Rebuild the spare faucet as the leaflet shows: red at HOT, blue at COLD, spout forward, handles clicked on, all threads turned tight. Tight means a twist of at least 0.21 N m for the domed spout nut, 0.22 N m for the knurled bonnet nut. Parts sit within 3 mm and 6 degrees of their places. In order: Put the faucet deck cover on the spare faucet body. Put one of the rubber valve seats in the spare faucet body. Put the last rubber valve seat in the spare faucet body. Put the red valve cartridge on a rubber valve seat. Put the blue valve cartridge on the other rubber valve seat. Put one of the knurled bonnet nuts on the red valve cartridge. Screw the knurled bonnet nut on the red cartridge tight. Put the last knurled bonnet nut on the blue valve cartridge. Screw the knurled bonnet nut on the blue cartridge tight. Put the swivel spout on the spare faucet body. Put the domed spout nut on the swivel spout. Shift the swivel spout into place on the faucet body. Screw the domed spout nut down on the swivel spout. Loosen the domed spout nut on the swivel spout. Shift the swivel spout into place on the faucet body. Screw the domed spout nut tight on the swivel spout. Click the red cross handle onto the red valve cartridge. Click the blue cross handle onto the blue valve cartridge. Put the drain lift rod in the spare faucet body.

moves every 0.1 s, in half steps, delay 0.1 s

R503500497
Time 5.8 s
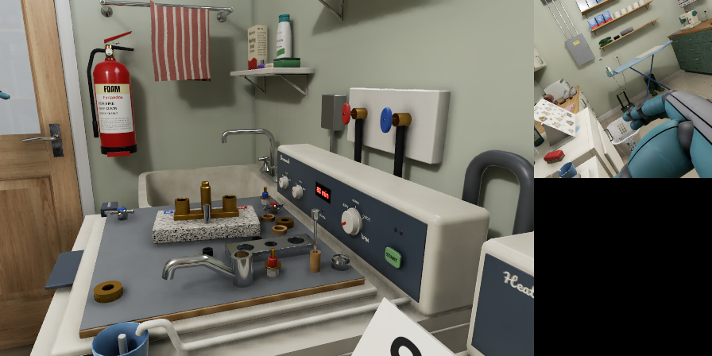C514 R352504448589530464463498407081t513490603i518589604m503590605e251530480

hold
R508498498497498505500
R514496496491494515500
R524492496486490524500
R533488493479484537500
R543486491471480549500
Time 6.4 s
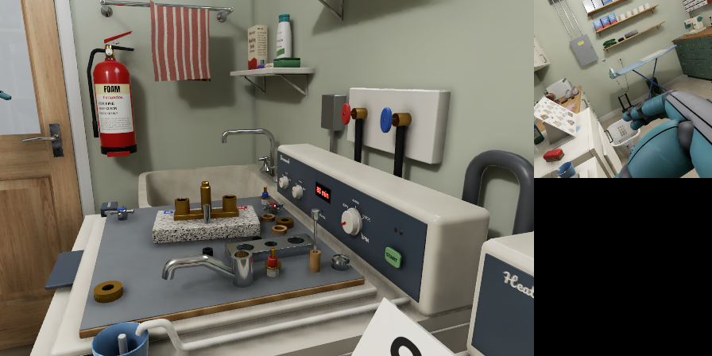C514 R353503447588533465466493406081t513490603i518589604m503590605e252528479

R553484488466474559500
R562482486457470567500
R569480480451464575500e532414450
R575478472445458581500e538408438
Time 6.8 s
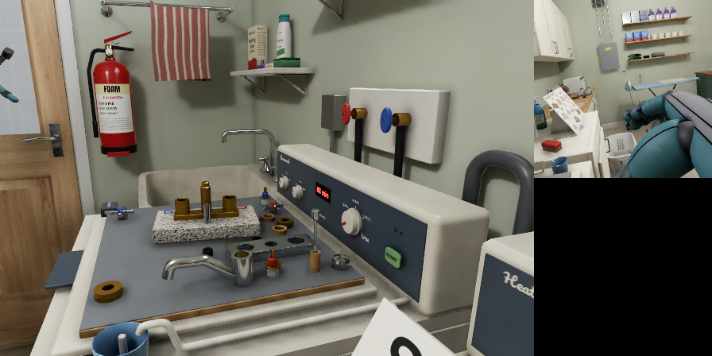C514 R360501446579552468483468407081t513490603i518589604m503590605e255519476

R579478461442454585500e545404426
R584480449436452589500e553406416
R585482439434448587500e558410404
R579484440441446575500e552420389
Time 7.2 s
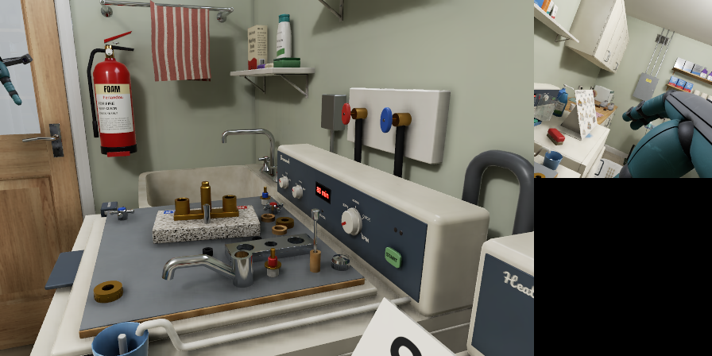C514 R371499441557573464525442422081t513490603i518589604m503590605e262504465

R556490461470452545500e529438391
R524496490505466513500e502460404
R498502515536482488500e481478418
R484508527555492480500e473488428
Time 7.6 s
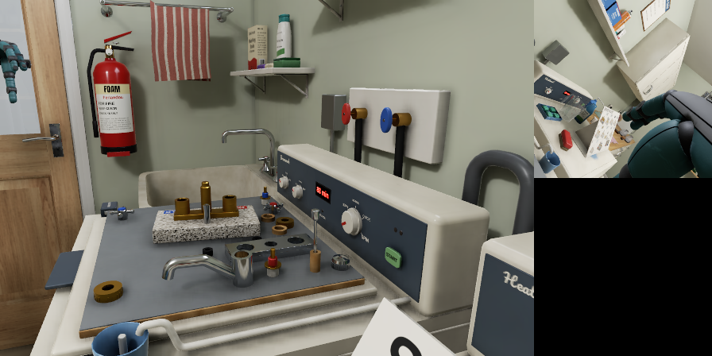C514 R380497435544581461560441446081t513490603i518589604m503590605e268493449

R483516531563496479500e476490430
R487522530564498483500e482492430
R489528530560500486500e491492432
R492532531558502491500e497494435
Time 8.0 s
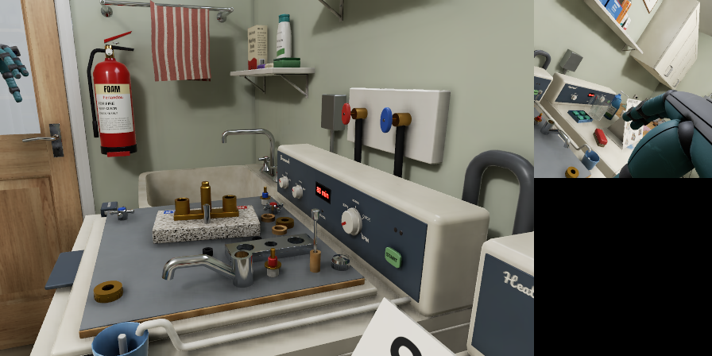C514 R378499440554583488557453432081t513490603i518589604m503590605e264491437

R494538531555502496500e503496439
R498540532551502499500e509496446
R499540529546502502500e512496451
R499538529540504504500e516496457
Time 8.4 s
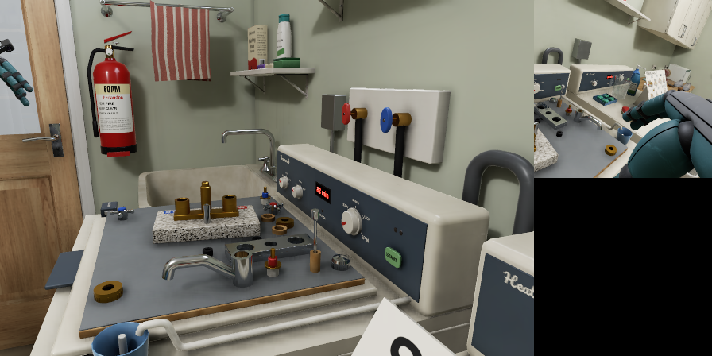C514 R377504446557581513555474421081t513490603i518589604m503590605e264490428

R498536525534504505500e515498463
R500532523528504505500e515498469
R501528518522502505500e512500476
R502522514518502504500e512500482
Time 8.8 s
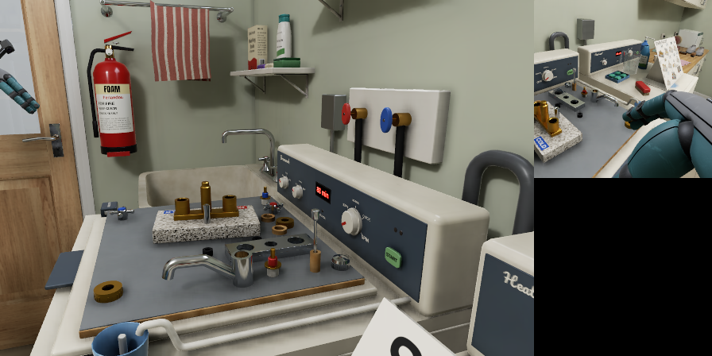C514 R376510451556578528554492416081t513490603i518589604m503590605e266490421

R501516510511502503500e507500488
hold
hold
hold
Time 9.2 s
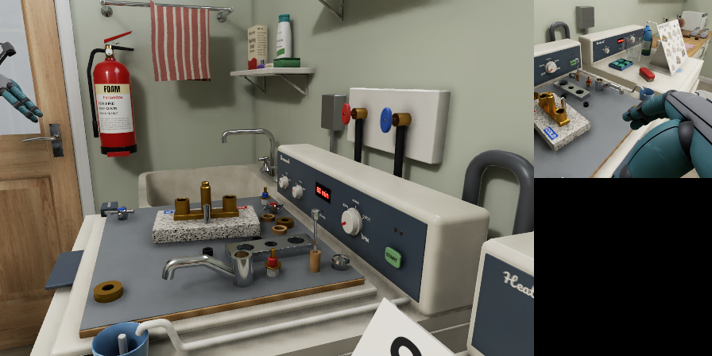C514 R376512453555577534553499415081t513490603i518589604m503590605e268490419

hold
hold
hold
R504500499
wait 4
B502497500
B508489500
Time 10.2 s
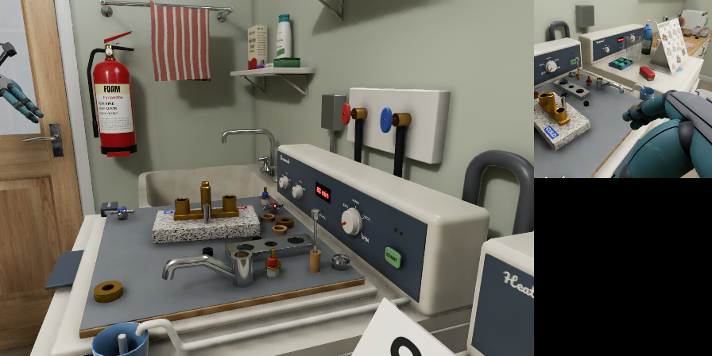C514 R376513453555577534553500415081t513490603i518589604m503590605e268489419

R505500497 B515480500
B522470499
B527462499
B532456499
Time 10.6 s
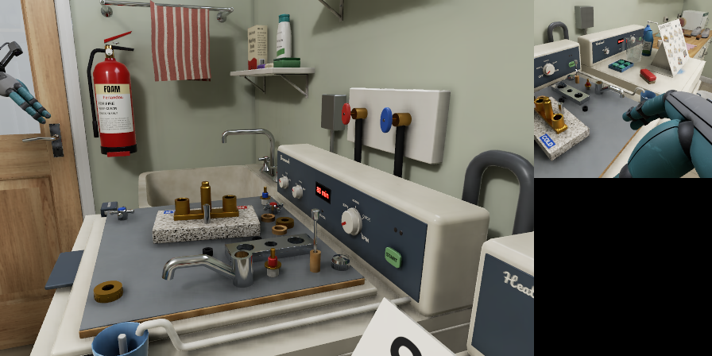C514 R384513447555577533553500415081t513490603i518589604m503590605e276489414

B536451499
B538448499
B539446499
B538447499
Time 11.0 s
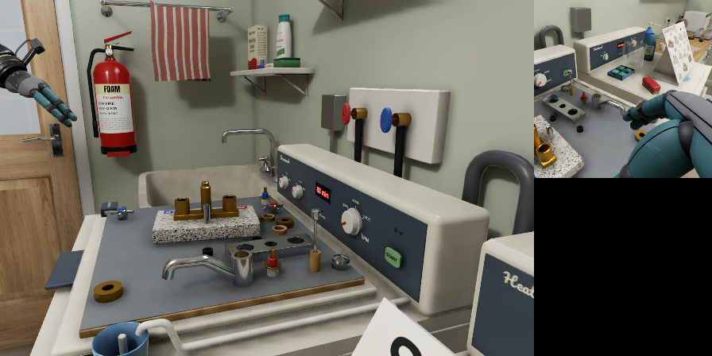C514 R405513433555577533552500415081t513490603i518589604m503590605e297489399

B536450499
B533455499
B528461499
B522469499
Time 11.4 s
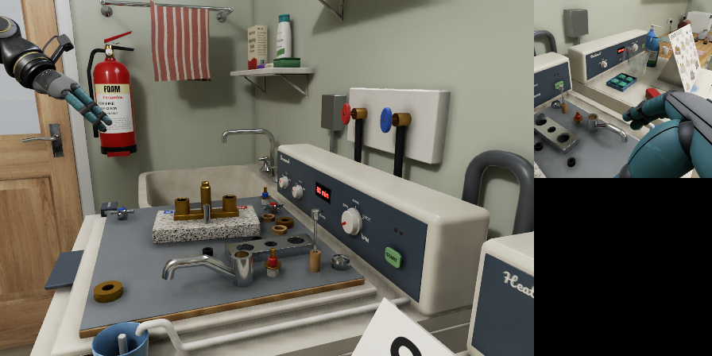C514 R427513417555577533552500415081t513490603i518589604m503590605e319489384

B516478500
B509488500
hold
B501499500
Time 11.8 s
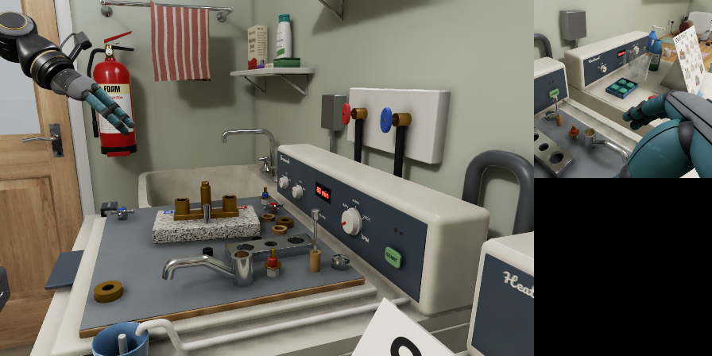C514 R438513409555577533552500415081t513490603i518589604m503590605e329489377

hold
B501498500
B502497500
B503496500
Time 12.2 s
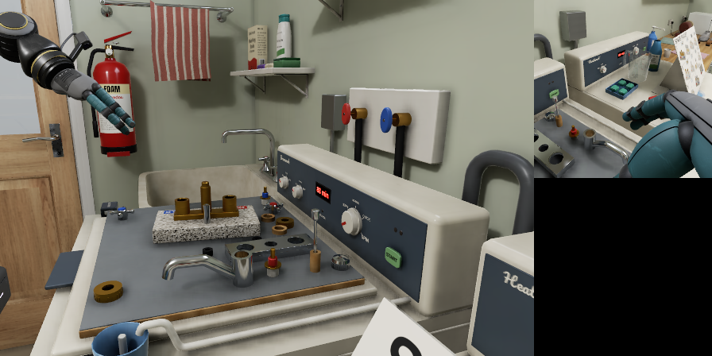C514 R438513409555577533552500415081t513490603i518589604m503590605e329489376

B503496500
B504495500
B504494500
B504494500
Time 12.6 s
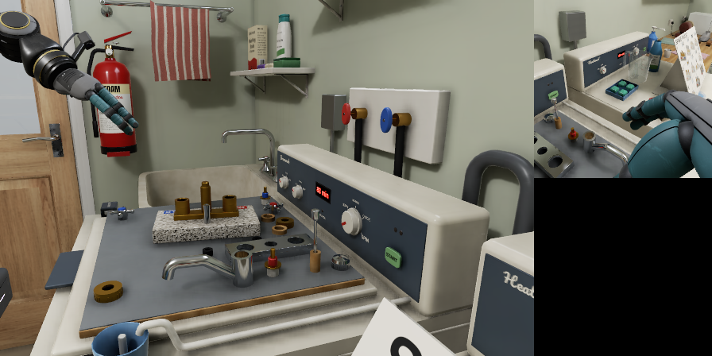C514 R440512408555577533552500415081t513490603i518589604m503590605e331489375

B505494499
B505493499
B506492500
B506492500
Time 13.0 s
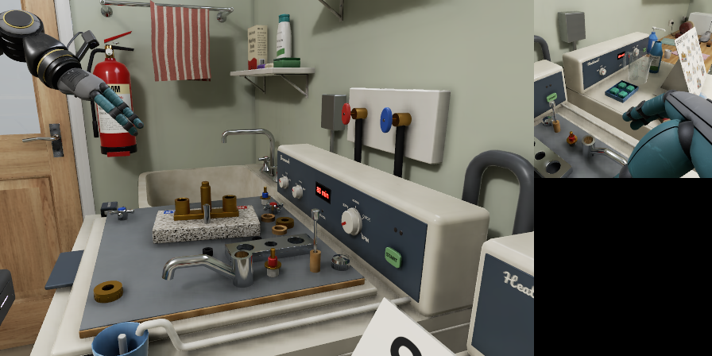C514 R443513406555577533552500414081t513490603i518589604m503590605e334489373

B506492500
B506491500
B506491500
B506491500
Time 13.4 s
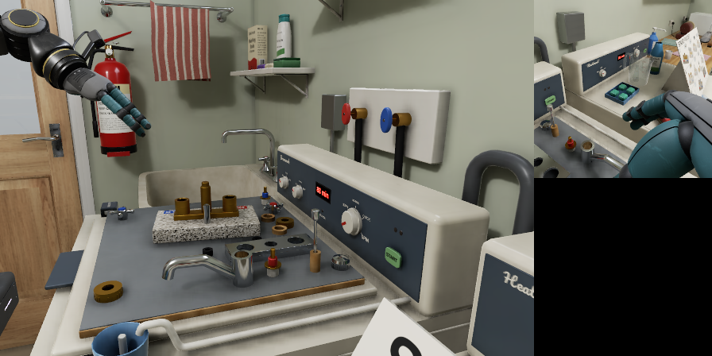C514 R446513403555577533552500415081t513490603i518589604m503590605e338489371

B507491500
B507491500
B506492500
B506492500
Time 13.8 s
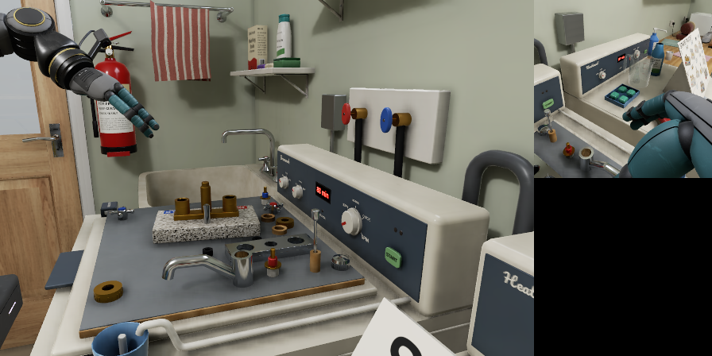C514 R450513401555577533552500415081t513490603i518589604m503590605e342489368

B506492499
B506492499
B506492500
B505493500
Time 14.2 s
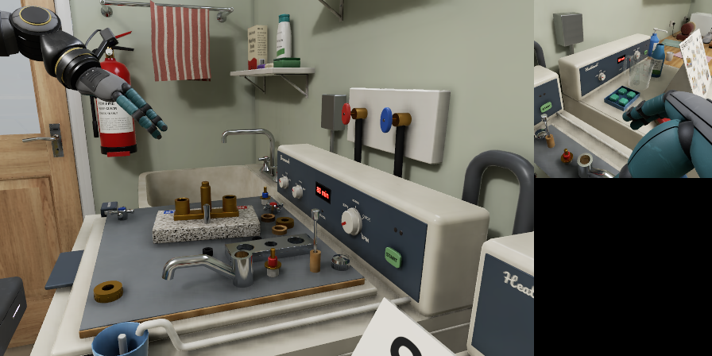C514 R454513398555577533552500414081t513490603i518589604m503590605e345489366

B505493500
B504494500
B504494500
B504495500
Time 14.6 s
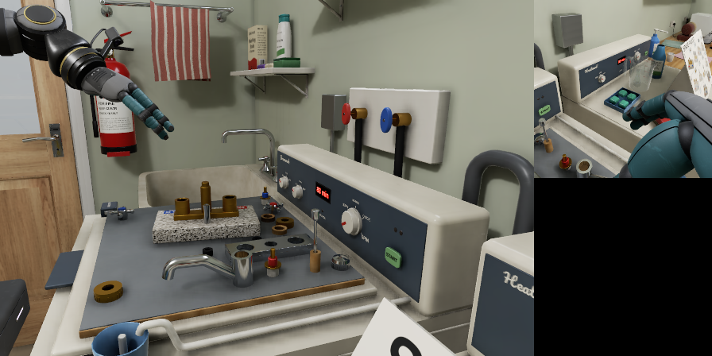C514 R457513396555577533552500414081t513490603i518589604m503590605e348489363

B503496500
B502496500
B502497500
B502498500
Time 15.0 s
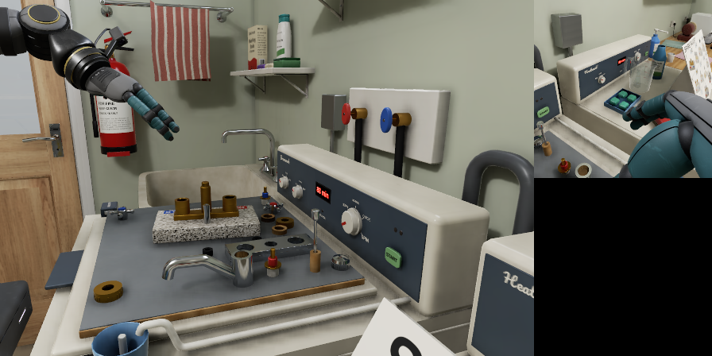C514 R459513395555577533552500414081t513490603i518589604m503590605e350489362

hold
hold
hold
hold
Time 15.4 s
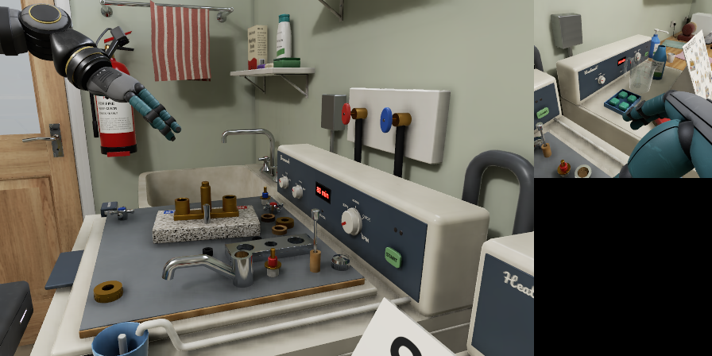C514 R459513394555577533552500414081t513490603i518589604m503590605e351489362

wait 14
R502498499
R502486499e500486500
R502468499e500468500
R502450499e500452500
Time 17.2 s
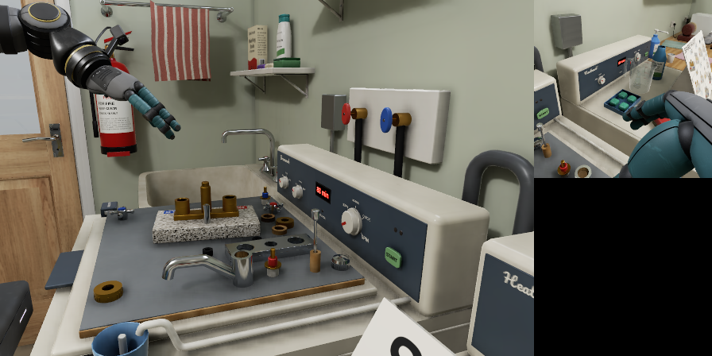C514 R459511394555577533552500414081t513490603i518589604m503590605e351489362

R502436499e502444499
R502432499e502442499
R502436499e500442500
R502444499e500442500
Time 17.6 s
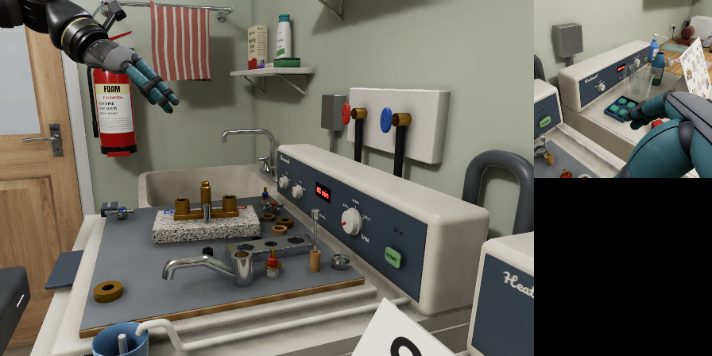C514 R459502394555577533552500414081t513490603i518589604m503590605e351481362

R502458499e498446501
hold
hold
hold
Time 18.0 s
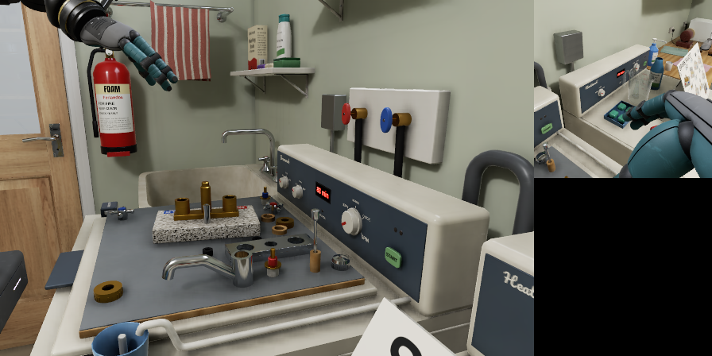C514 R459496394555577533552500414081t513490603i518589604m503590605e351473362

hold
E501500
E514507
E542519
E575535
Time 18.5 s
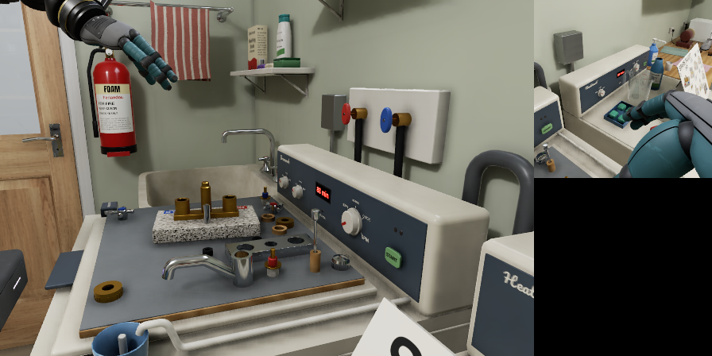C514 R459495394555577533552500414081t513490603i518589604m503590605e351472362

E602546
E610550
E599545
R502500498 E568532
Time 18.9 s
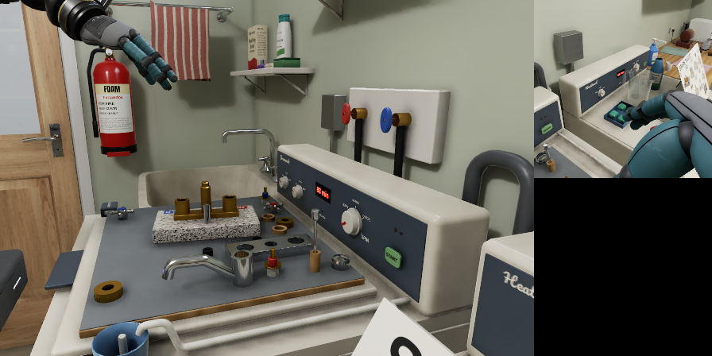C514 R459495394555577533552500414081t513490603i518589604m503590605e351472362

hold
hold
hold
hold
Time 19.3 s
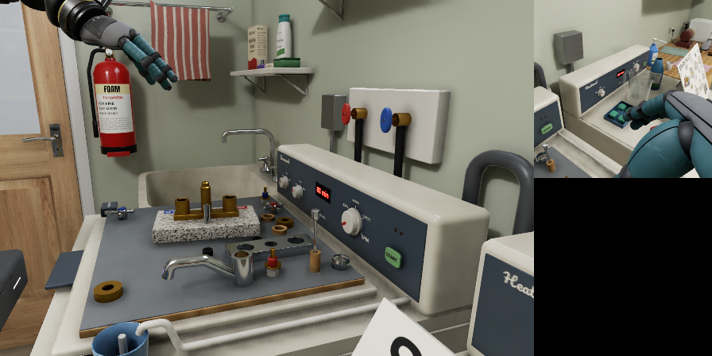C514 R459495394555577533552500414081t513490603i518589604m503590605e351472362

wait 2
R499518515t500501500i500499500m500499500
R497536531t500505501i500495501m500495500
R494558551500498500500t500504501i500494501
R491572565t500506501i500495501m500495500
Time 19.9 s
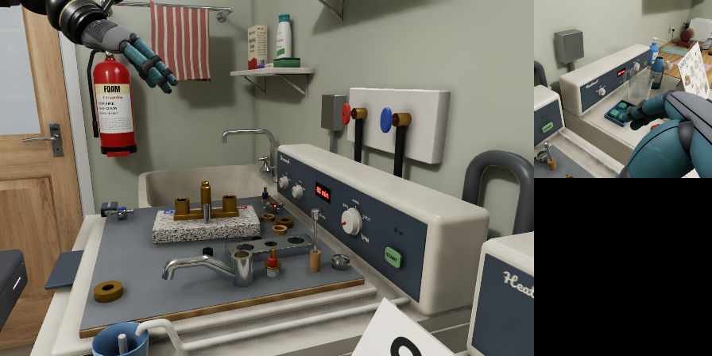C514 R459497396555577533552500414081t513491604i518587605m503588605e351472362

R487586576500496500500m500499500
R485594582t500513501i500493501m500497500
R485600588502496501500t500502500i500499500m500499500
R485602588502496501500t500509501i500494501m500495500
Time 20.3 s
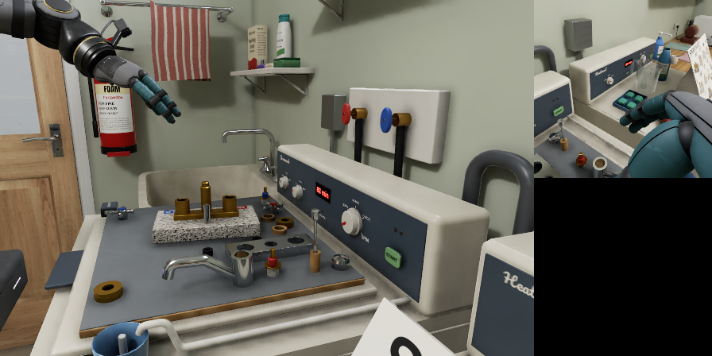C514 R457510407555577533553499415071t513499605i518581606m503584605e353471365

R486598584t500495499i500503499m500499500
R486592578500496500500
R487580570
R489566558502496501500
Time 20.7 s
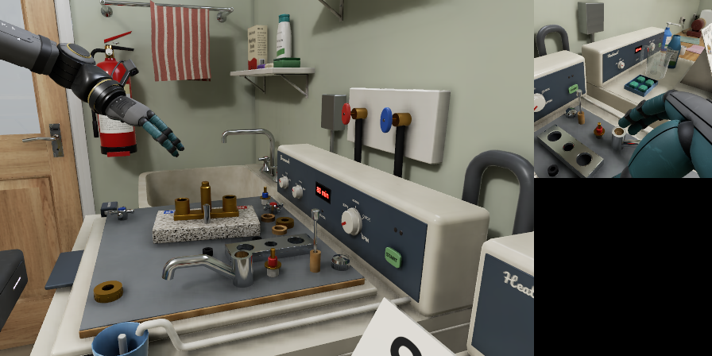C514 R454525421554577535554500416068t513500605i518580606m504581605e361470370

R492544540
hold
R500508506
hold
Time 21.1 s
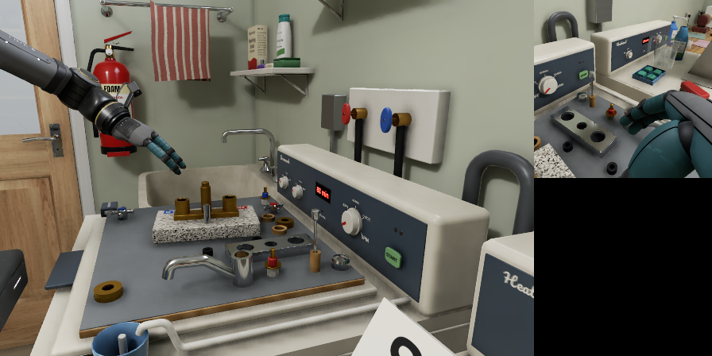C514 R452534428554576536555500417072t513497604i518582605m504582605e367470374

hold
R519510488497504503500
R536522477496508505500
R555538465495514509500
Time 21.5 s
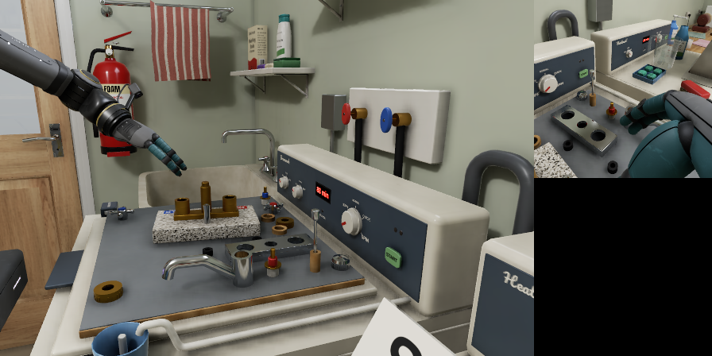C514 R453535428553577535555500416072t513497604i518582605m504582605e368470375

R569548457495516509500
R580556450494518511500
R590562446493522512500
R592568446493522512500
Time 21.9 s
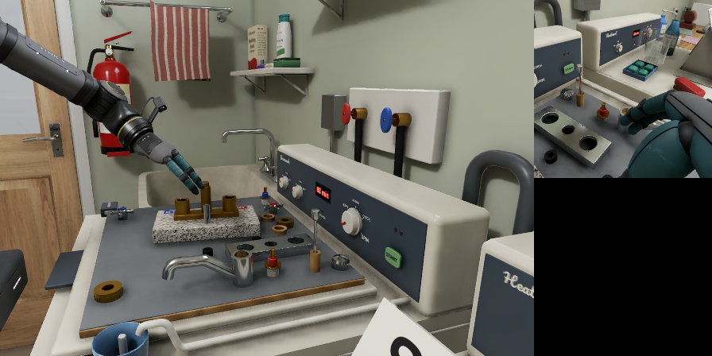C514 R464543421552581528547500412072t513497604i518582605m504582605e376471378

R591570448495522513500
R582570457496520511500
R572566467496518511500
R556560482
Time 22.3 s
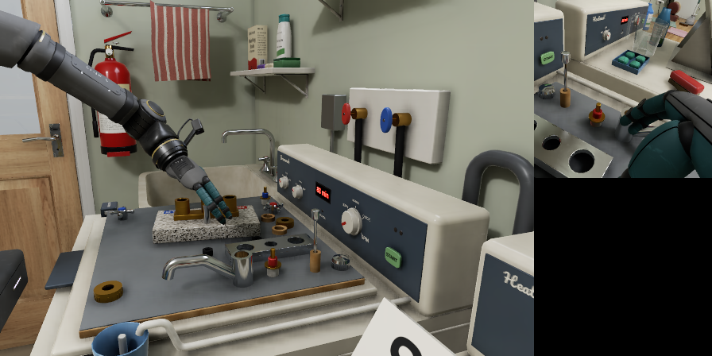C514 R478554414549585519536500407072t513497604i518582605m504582605e390476383

R541552492499508504500
R526536499
hold
R504508499500500500500
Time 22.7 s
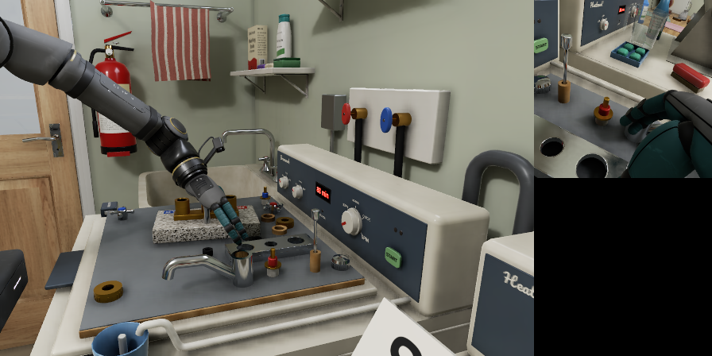C514 R484562412547587516532500405072t513497604i518582605m504582605e399482386

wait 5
R500498500
hold
hold
R510514502
R518530504
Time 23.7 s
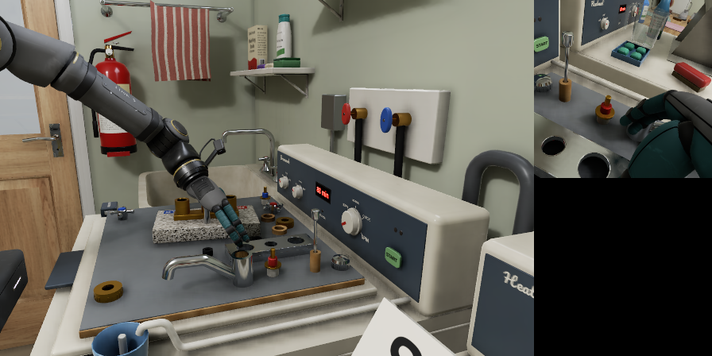C514 R485562413547587516532500405072t513497604i518582605m504582605e400482387

R527546508
R529552508
R527546508
R521536506
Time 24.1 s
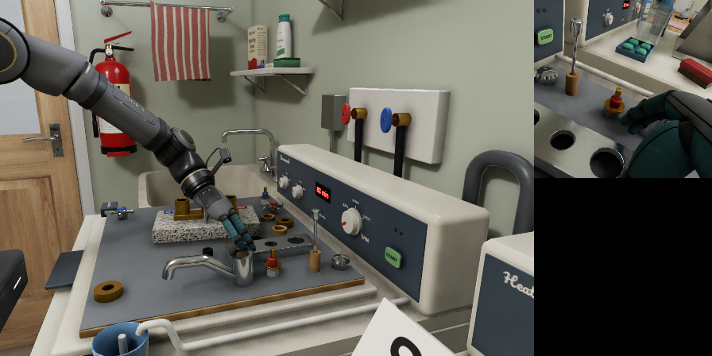C514 R488568414547587516532500405072t513497604i518582605m504582605e404486389

R514524503
hold
R503504499
hold
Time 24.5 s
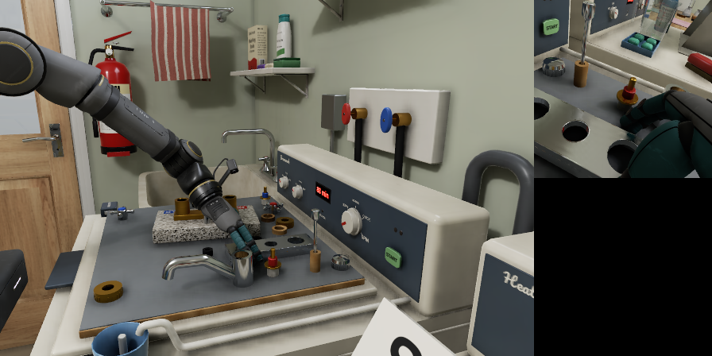C514 R491573415547587516532500405072t513497604i518582605m504582605e407489391

hold
Rt500506500i500494500m500495500
hold
Rt500506500i500494500m500495500
Rt500506500i500494500m500495500
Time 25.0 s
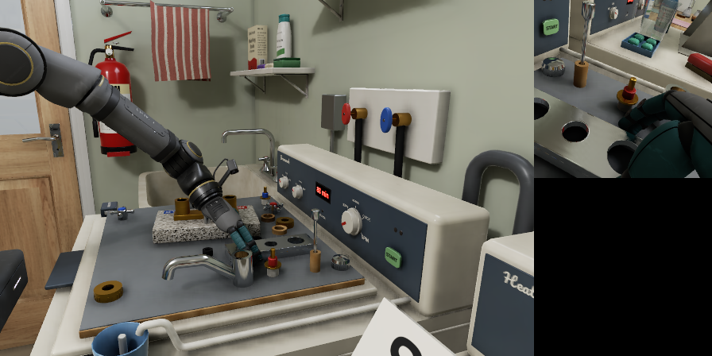C514 R491573414547587516532500405063t513502604i518576605m504579605e407489391

Rt500506500i500494500m500495500
Rt500506500i500494500m500495500
Rt500505500i500495500m500495500
Rt500499500i500498500m499495500
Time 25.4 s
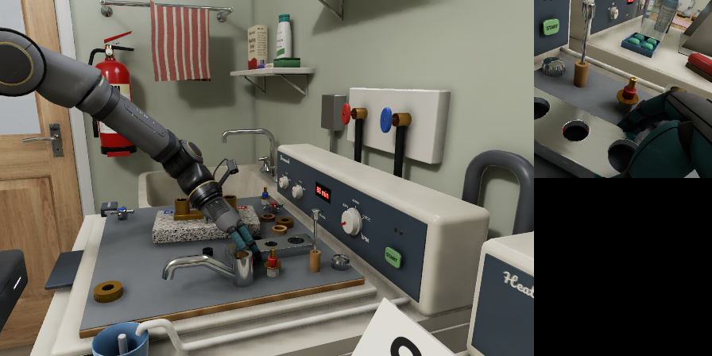C514 R491573415547587516532500405053t513508604i518570605m504575605e407489391

Ri500500501m499495500
Rm500495500
R500502500m500495500
Ri500502499m500495500
Rt500501500i500504499m499500500
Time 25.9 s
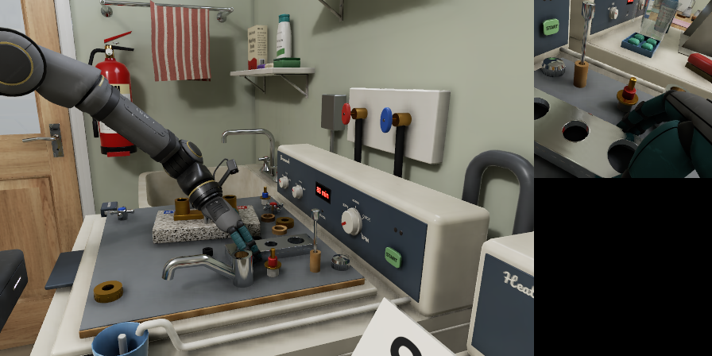C514 R491573414547587516532500405052t513506604i518570606m504570605e407489391

Rt501514499i500495499m500496499
Rt502527496i500485499m500492499
Rt502534492i499479497m500487498
R501492498
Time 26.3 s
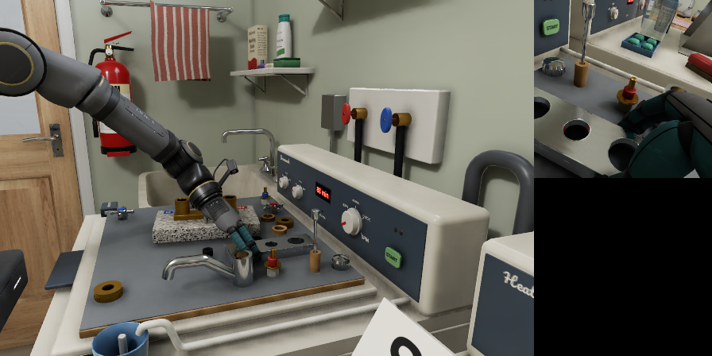C514 R490573415547587516532500405048t513511604i518570605m504571605e407489391

R500478500t502533491i499478496m500483497
R493460506500502500500
R481442517500504500500t503534490
R463428531500506500500
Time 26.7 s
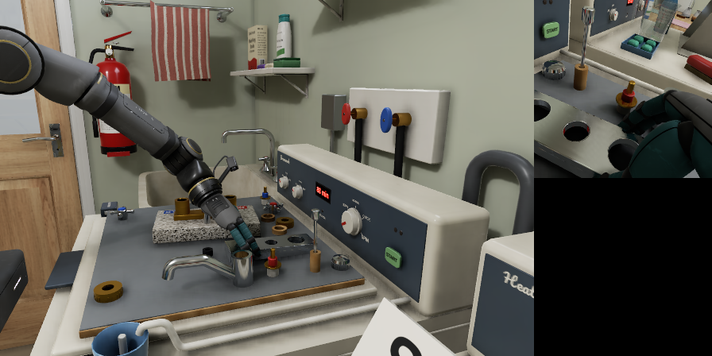C514 R490570415547587516532500405046t513511605i517569605m504569605e406488390

R447416545500506500500
R432410558500508500500
R422408567500508500500
R413410575500510500500
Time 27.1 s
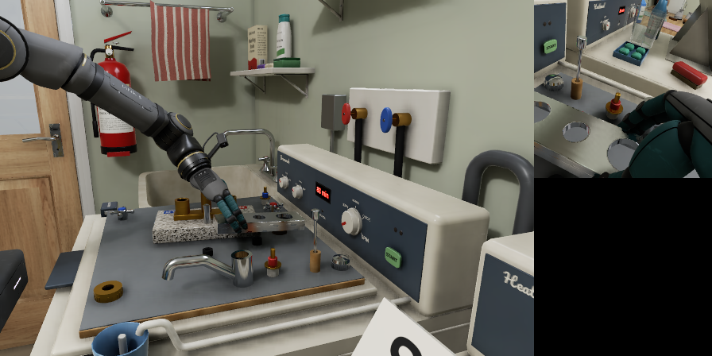C514 R483558421548587514529500404046t513511605i517569605m504569605e400484390

R410412578500510500500
R407420581500510500500
R404430582500510500500
R410456576500510500500
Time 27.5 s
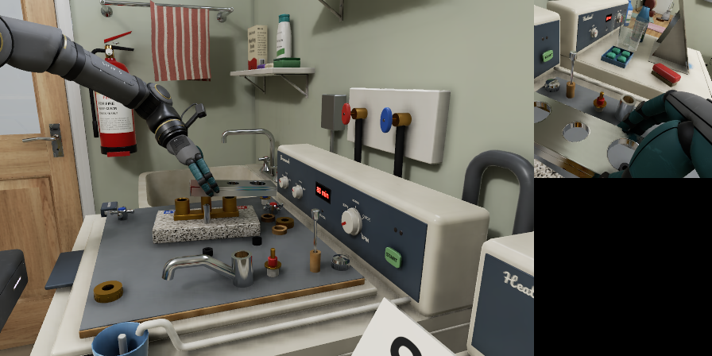C514 R469544433549587512524500403046t513511605i517569605m504569605e393481392

R426494562
R449526545499506502500
R472546524
R488542510
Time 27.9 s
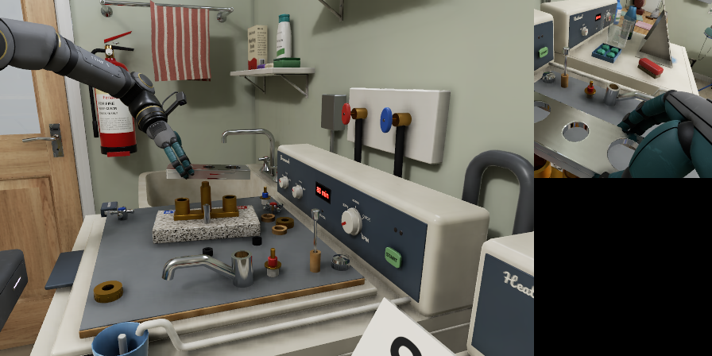C514 R456541443549587510520500402046t513511605i517569605m504569605e391482397

R497528501
hold
R501504498
hold
